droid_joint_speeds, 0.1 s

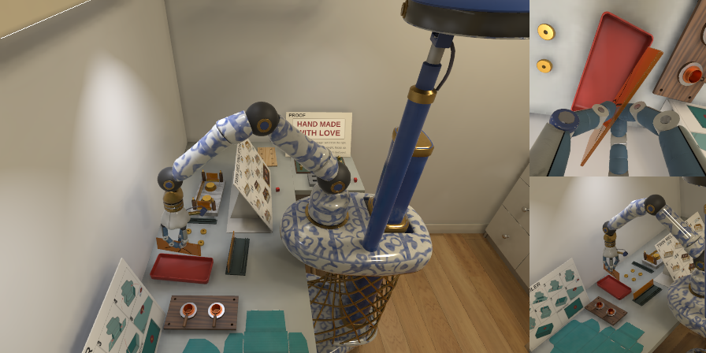R joints -6 41 7 87 5 49 -71, 581 131 151, 2 15 -99, 21 97 15, 0, tips 0 -10 147, 6 4 145, -5 4 146. Torso joints 577. Base. Camera 308 827 993, -1 -78 -62, -100 1 1

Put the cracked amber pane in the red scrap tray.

[0.05, 0.11, 0.10, 0.02, -0.05, -0.12, -0.27, 0.96, 0.000, 0.000, 0.000, 0.000, 0.000, 0.000, 0.000, 0.000, 0.000, 0.000, 0.000, 0.000, 0.00]
